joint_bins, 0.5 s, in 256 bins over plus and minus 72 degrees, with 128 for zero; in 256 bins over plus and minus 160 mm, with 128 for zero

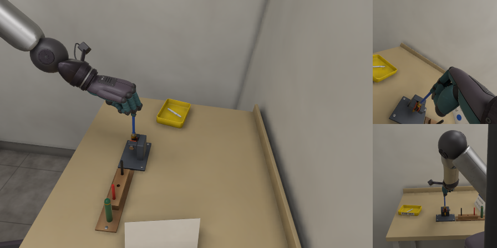R joints -67 40 -56 116 19 -9 30, 583 127 166, 34 0 -94, 91 -26 33, 0, tips 21 44 80, 17 48 125, 6 44 74, -10 40 66, -22 39 59. Torso joints 729. Camera 566 -447 582, 23 76 -61, 97 -20 12

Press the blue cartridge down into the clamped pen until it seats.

129 130 130 128 128 126 129 0 128 128 128 128 127 127 128 128 128 128 128 128 128 128 128 128
